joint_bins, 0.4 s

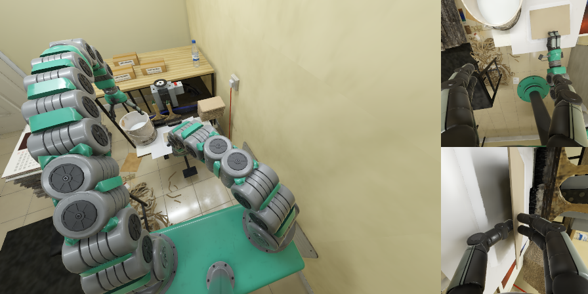R joints -29 29 0 19 30 -15 -10, 826 91 563, 86 8 -51, 50 5 86, 2, tips 0 -7 144, 12 12 145, -12 12 145. L joints 4 19 2 9 -2 29 79, 762 292 916, 0 0 -100, -8 -100 0, 126, tips 0 75 145, 12 -74 147, -12 -74 147. Camera 19 -21 1481, 55 -17 -82, -29 -96 0

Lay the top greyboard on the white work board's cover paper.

123 127 134 125 138 140 111 55 128 116 129 128 134 129 128 134 129 128 128 128 128 128 128 128 255 128 128 128 128 128 128 128 128 128
